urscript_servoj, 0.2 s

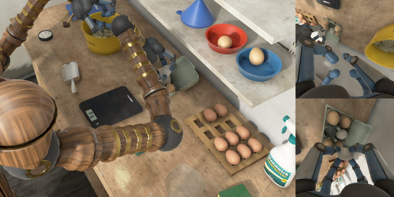R joints 1 57 -70 98 20 -116 106, 683 132 131, 53 -18 -83, 65 -53 54, 45, tips 0 -32 178, 31 0 177, 0 32 178, -29 0 177. L joints 89 38 -60 132 71 -96 -15, 577 394 225, 58 -41 -70, -58 40 -71, 15, tips 0 0 179, 35 0 132, 0 -34 132, -34 0 132. Torso joints 371. Camera 62 -762 1122, 36 58 -73, 86 -51 1
servoj([0.0126, 0.9943, -1.2218, 1.7188, 0.3542, -2.0164, 1.8542]) # right
rq_move(197) # right
set_thumb([0.000, -0.032, 0.178]) # right
set_index([0.031, 0.000, 0.177]) # right
set_middle([0.000, 0.032, 0.178]) # right
set_ring([-0.029, 0.000, 0.177]) # right
servoj([1.5602, 0.6697, -1.0553, 2.3095, 1.2454, -1.6692, -0.2591]) # left
rq_move(236) # left
set_thumb([0.000, 0.000, 0.179]) # left
set_index([0.035, 0.000, 0.132]) # left
set_middle([0.000, -0.034, 0.132]) # left
set_ring([-0.034, 0.000, 0.132]) # left
set_torso([0.371])

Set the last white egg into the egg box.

servoj([-0.0270, 0.9736, -1.1934, 1.6877, 0.3411, -2.0148, 2.0067]) # right
rq_move(216) # right
set_thumb([0.000, -0.026, 0.175]) # right
set_index([0.025, 0.001, 0.175]) # right
set_middle([0.002, 0.023, 0.174]) # right
set_ring([-0.025, 0.000, 0.175]) # right
servoj([1.5608, 0.6687, -1.0559, 2.3095, 1.2450, -1.6690, -0.2600]) # left
set_middle([0.000, -0.034, 0.133]) # left
